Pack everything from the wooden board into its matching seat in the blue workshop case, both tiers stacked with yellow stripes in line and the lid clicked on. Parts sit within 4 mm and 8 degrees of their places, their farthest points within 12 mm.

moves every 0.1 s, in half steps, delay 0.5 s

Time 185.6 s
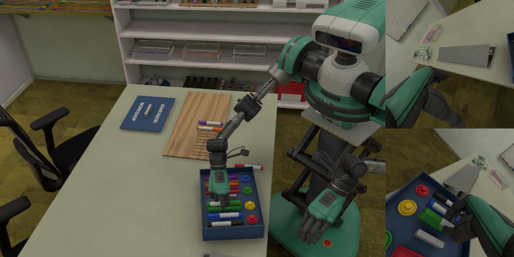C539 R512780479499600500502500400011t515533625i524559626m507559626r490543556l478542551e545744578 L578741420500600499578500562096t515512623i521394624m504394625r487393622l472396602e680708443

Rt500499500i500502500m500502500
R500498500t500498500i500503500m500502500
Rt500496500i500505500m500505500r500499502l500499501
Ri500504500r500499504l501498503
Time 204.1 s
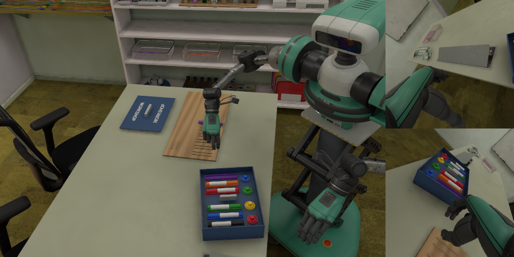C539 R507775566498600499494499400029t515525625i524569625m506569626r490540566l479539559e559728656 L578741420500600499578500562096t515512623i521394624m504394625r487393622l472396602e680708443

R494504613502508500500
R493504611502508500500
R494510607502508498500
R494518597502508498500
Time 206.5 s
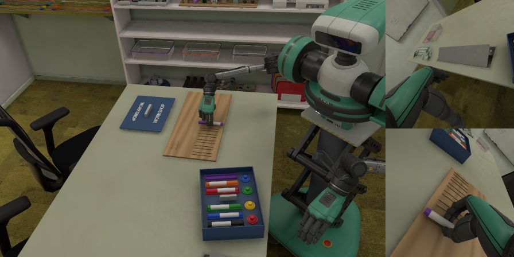C539 R503794621498600500480499402014t515532625i524560626m507560627r490540566l479539559e587739660 L578741420500600499578500562096t515512623i521394624m504394625r487393622l472396602e680708443

Rm500491496r500500497
Rr500500497l501501498
Rt501515495l501501498
Rr500500497l501501498e502516487
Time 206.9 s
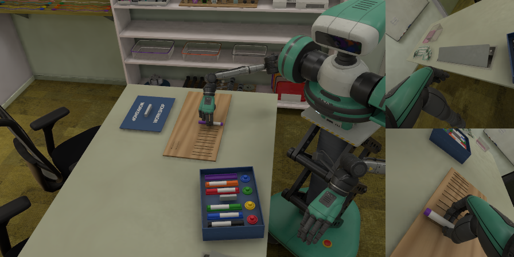C539 R503794621499600500480499402012t515533624i524560626m506560626r490540565l479540558e587739660 L578741420500600499578500562096t515512623i521394624m504394625r487393622l472396602e680708443

Rl500500498e503536473
Rr500501497l500500498e505548462
Re502548459
Rr500501498l500501498e500534469
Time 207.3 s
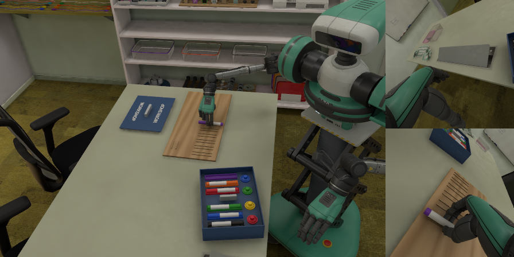C539 R503794621499600500480499402011t515533624i524560625m507559626r490540561l479540555e587739660 L578741420500600499578500562096t515512623i521394624m504394625r487393622l472396602e680708443

hold
hold
R500500500r499501499
hold
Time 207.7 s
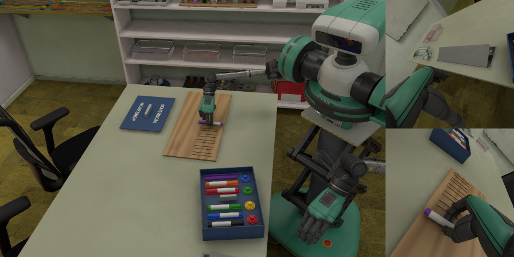C539 R503794621498600500480499402011t515533624i524560625m507560626r490541558l479541552e588747654 L578741420500600499578500562096t515512623i521394624m504394625r487393622l472396602e680708443

hold
R500488500r500502499
R500472500
R499446496500498498500
R500422492502496498500
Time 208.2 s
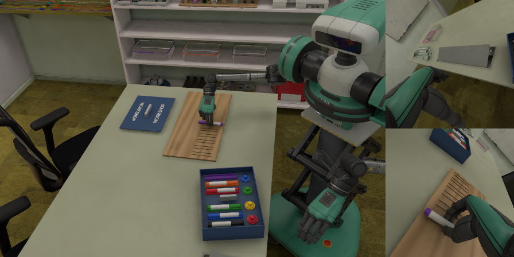C539 R503794621498600500480500402011t515533624i524560625m507559626r490542556l478542551e588749652 L578741420500600499578500562096t515512623i521394624m504394625r487393622l472396602e680708443

R501410473504496499500
R502414449506494499500
R505436420506494499500
R507466401506494499500
R507486391504494499500
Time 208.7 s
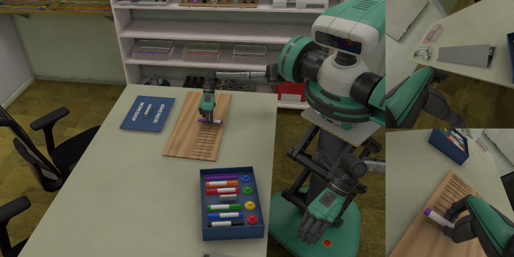C539 R503786620499600500481500402011t515533624i524560625m507560626r490543556l478542551e587747654 L578741420500600499578500562096t515512623i521394624m504394625r487393622l472396602e680708443

R508496386504492499500
R508498384504492499500
R508500386504494499500
R508500386504494499500
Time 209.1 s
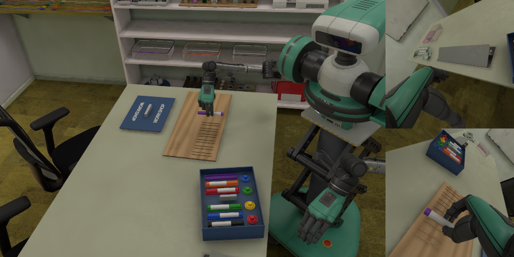C539 R504771608500600504484504401011t515533624i524560625m507560626r490543556l478542551e580744655 L578741420500600499578500562096t515512623i521394624m504394625r487393622l472396602e680708443

R510500386504494499500
R508500384504494501500
R508500384504494501500
R508500384504492501500e440516420
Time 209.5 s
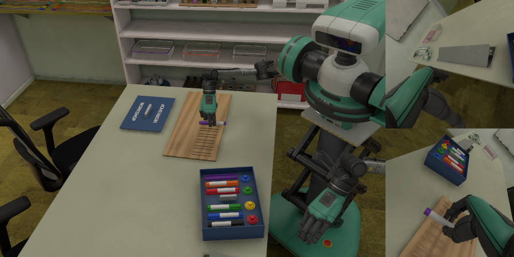C539 R506770585500600509490509401011t515533624i524560625m507560626r490543556l478542551e569742652 L578741420500600499578500562096t515512623i521394624m504394625r487393622l472396602e680708443

R510500384504492499500
R510500384502494500500
R510498384502494502500
R509502388504494501500
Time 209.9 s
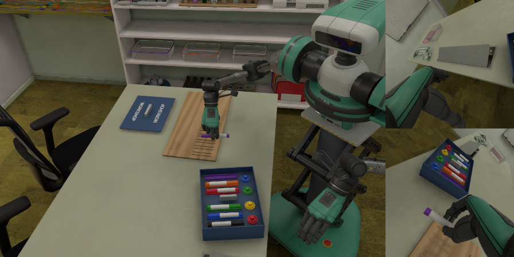C539 R508770562500599513494513401011t515533624i524560625m507559626r490543556l478542551e553739643 L578741420500600499578500562096t515512623i521394624m504394625r487393622l472396602e680708443

R510508396504494501500
R507518421502494502500
R505526452502496502500
R502524481
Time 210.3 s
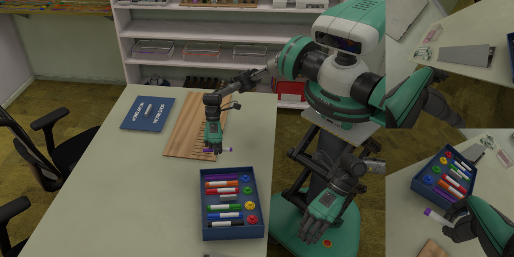C539 R510771539500599517498517401011t515533624i524560625m507559626r490543556l478542551e544744622 L577741420500600499578500562096t515512623i521394624m504394625r487393622l472396602e680708443

hold
R500502500
R500498500498500500500
hold
